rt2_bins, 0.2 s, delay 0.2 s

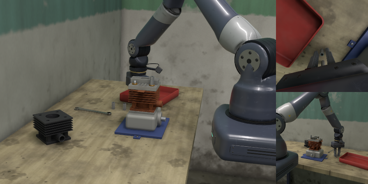R 472 -292 784, 1 0 -100, -65 76 -1, 26. Base. Camera 203 1101 1238, 18 -94 -27, -98 -20 3

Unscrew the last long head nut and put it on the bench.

0 127 129 156 128 128 112 194 128 128 128
